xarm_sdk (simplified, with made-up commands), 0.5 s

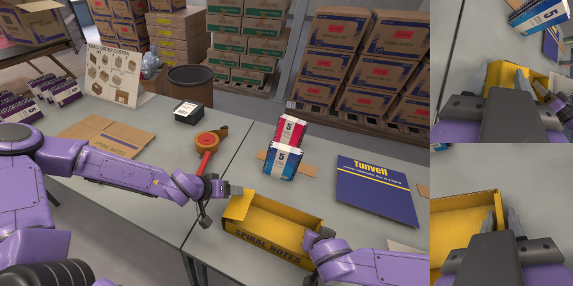R 481 -123 27, 62 -2 -78, 2 -100 4, 27. L 482 154 85, 64 -43 -64, 1 -83 56, 56. Base. Head 26 43. Camera 123 37 637, 66 32 -68, 44 -90 0
right.set_servo_cartesian([480.5, -123.1, 27.1, 176.9, -38.3, 3.0])
right.set_gripper_position(248)
left.set_servo_cartesian([481.8, 153.6, 84.9, 138.9, -31.5, 25.0])
left.set_gripper_position(510)
base.move(0.0, 0.0, 0.0)
head.move(26.1, 42.6)

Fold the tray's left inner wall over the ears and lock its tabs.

right.set_servo_cartesian([481.1, -124.4, 17.8, 176.4, -40.1, 2.9])
left.set_servo_cartesian([482.0, 124.4, 59.8, 162.0, -38.3, 11.6])
left.set_gripper_position(445)
